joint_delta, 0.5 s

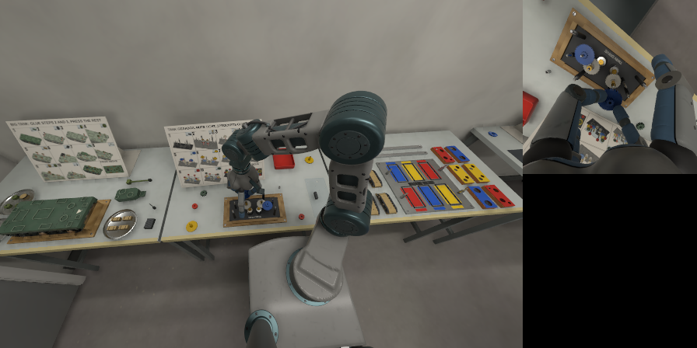R joints 35 -96 12 116 1 51 -21, 363 199 142, 1 0 -100, 14 99 0, 23, tips 0 -20 157, 97 0 156, 0 21 157, -97 0 156. Torso joints 573. Base. Camera 12 158 754, 58 -4 -82, -7 -100 0

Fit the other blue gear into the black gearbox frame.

R464478543512493446523485t500508496i500500500m500487494r499500499 B500500500
